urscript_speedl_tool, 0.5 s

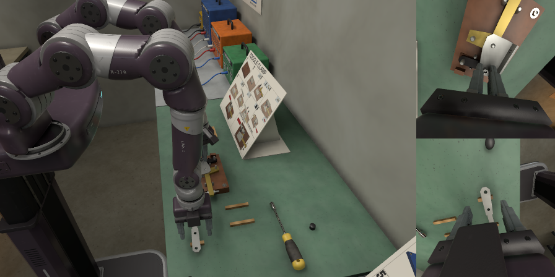R -73 699 519, 1 100 0, -99 1 -12, 63. L -65 702 835, -1 100 0, -91 0 -41, 15. Base. Camera 758, -3 59 80, 100 6 0

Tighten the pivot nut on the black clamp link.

speedl(in_tool([0.000, 0.000, 0.000, 0.00, 0.00, 0.00]), a=5) # right
rq_move(83) # right
speedl(in_tool([-0.001, 0.000, 0.000, 0.00, 0.00, -0.56]), a=5) # left
rq_move(214) # left
set_base([0.000, 0.000, 0.000])
